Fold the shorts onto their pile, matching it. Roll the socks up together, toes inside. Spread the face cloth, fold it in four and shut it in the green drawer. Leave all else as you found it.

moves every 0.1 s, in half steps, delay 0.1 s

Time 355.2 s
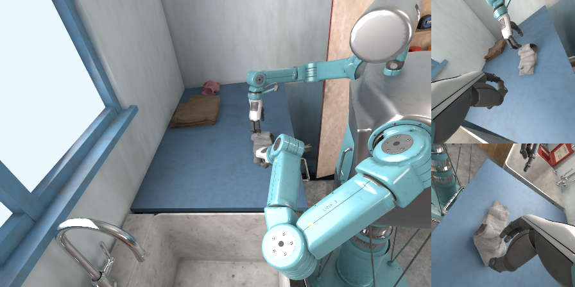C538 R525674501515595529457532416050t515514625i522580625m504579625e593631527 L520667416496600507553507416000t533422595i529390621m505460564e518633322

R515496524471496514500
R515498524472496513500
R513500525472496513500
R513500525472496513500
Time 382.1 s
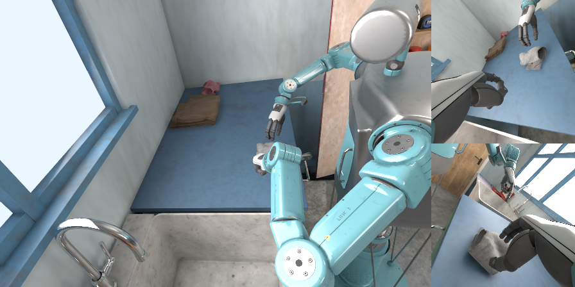C538 R538677480481595475442469425048t515516624i521578625m504578625e623621536 L516664405497600506549507413000t533422595i529390621m505460564e522628309

R500520500 L495496486500502500500
R499524498 L495496486500502500500
R499524498 L495496486
R500524500 L495496486500502500500
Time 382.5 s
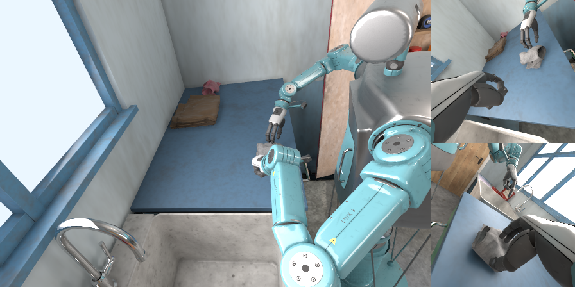C538 R538682480481595475442469425048t515516624i521578625m504578625e623623535 L515663402497600506548507412000t533422595i529390621m505460564e524626305

R502526499 L496498488
R502526499 L496498488
R499524498 L496498488500502500500
R497522500 L496498488
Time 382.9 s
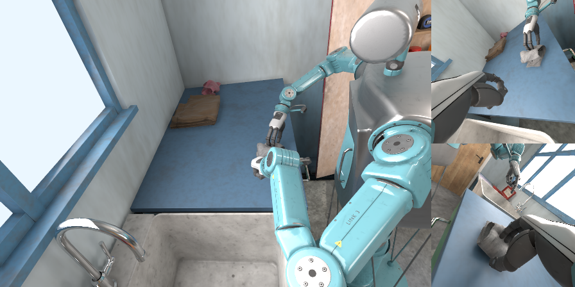C538 R538687479481595475442469425048t515516624i521578625m504578625e622625534 L514662399497600506547507412000t533422595i529390621m505460564e525624302

R498520501 L496498491
R500512500
L499498498
hold
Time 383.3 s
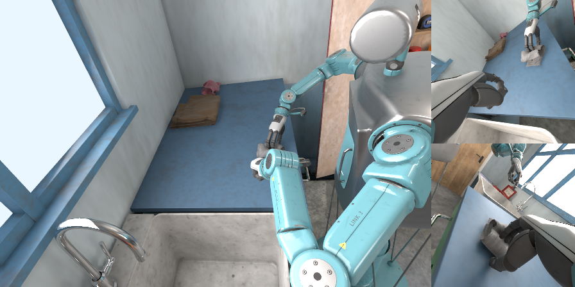C538 R538691479481595475442469425048t515516624i521578625m504578625e621628534 L513662398497600506546507412000t533422595i529390621m505460564e527623300

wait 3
Ri500499500
R497502500498500501500t500505500i500495500m500495500
R496504498495500504500
R498504497494500505500i500495500
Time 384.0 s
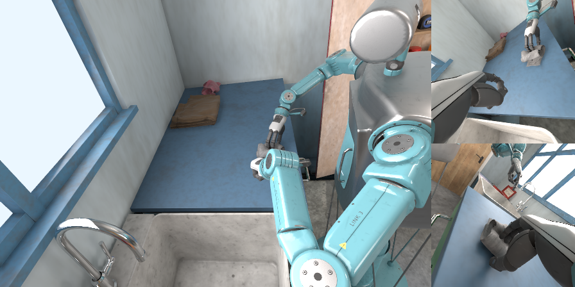C538 R538691479480595474442468425044t515517624i521576625m504576625e621628534 L513662398497600506546507412000t533422595i529390621m505460564e527623300

R498504497494500505500t500504500i500495500m500496500
R498504497492500506500t500503500i500495500m500496500
R498504497490500507500t500503500i500495500m500496500e505508496
R496504495489500508500t500503500i500495500m500496500
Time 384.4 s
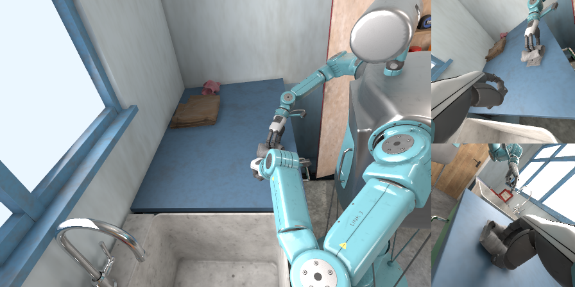C538 R537691478477592469444461427033t515523624i521571625m504571625e622630533 L514662398497600506546507412000t533422595i529390621m505460564e527623300

R496504495490500510500t500503500i500495500m500496500
R496504495487500509500t500503500i500495500m500496500
R498504497485500511500t500503501i500494500m500496501
R498504497489502508500i500494500m500496501
